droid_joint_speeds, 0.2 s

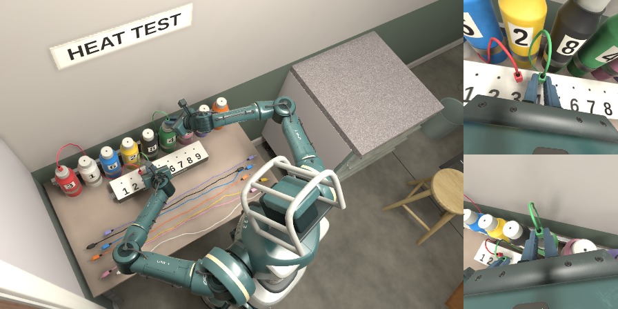R joints 90 31 -96 92 48 -54 62, 640 -85 229, 73 19 -66, 24 -97 0, 13. L joints 73 32 -100 96 24 -50 76, 585 69 86, 72 -23 -66, -30 -95 0, 13. Torso joints 402. Base. Camera 47 435 1545, 21 -41 -89, -71 -69 15

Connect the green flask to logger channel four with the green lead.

[-0.03, -0.01, -0.03, -0.02, -0.04, 0.04, 0.03, 1.00, -0.07, -0.03, 0.00, -0.07, -0.06, 0.04, 0.02, 1.00, 0.000, 0.000, 0.000, 0.00]
